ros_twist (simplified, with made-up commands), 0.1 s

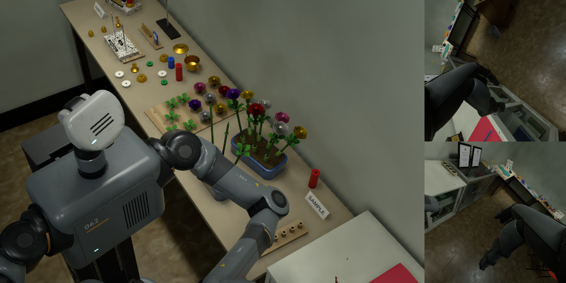R 502 -175 1365, 0 0 -100, 100 0 0, 96, tips 17 -13 122, 29 106 123, 6 107 125, -18 107 121. L 539 68 1117, -7 26 -96, -86 47 19, 27, tips 17 -17 123, 26 -76 125, 6 -44 75, -13 -40 66. Base. Camera 762 -256 2333, -49 43 -76, 65 76 1

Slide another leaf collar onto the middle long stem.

right_twist: {linear: {x: 0.000, y: 0.000, z: 0.000}, angular: {x: 0.00, y: 0.00, z: 0.00}}
right_gripper: {position: 0.096}
right_thumb: {thumb_x: 0.000, thumb_y: 0.000, thumb_z: 0.000}
right_index: {index_x: 0.000, index_y: 0.000, index_z: 0.000}
right_middle: {middle_x: 0.000, middle_y: 0.000, middle_z: 0.000}
right_ring: {ring_x: 0.000, ring_y: 0.000, ring_z: 0.000}
left_twist: {linear: {x: 0.000, y: 0.000, z: 0.000}, angular: {x: 0.00, y: 0.00, z: 0.00}}
left_gripper: {position: 0.027}
left_thumb: {thumb_x: 0.000, thumb_y: 0.000, thumb_z: 0.000}
left_index: {index_x: 0.000, index_y: 0.000, index_z: 0.000}
left_middle: {middle_x: 0.000, middle_y: 0.000, middle_z: 0.000}
left_ring: {ring_x: 0.000, ring_y: 0.000, ring_z: 0.000}
cmd_vel: {linear: {x: -0.117, y: 0.000}, angular: {z: 0.01}}
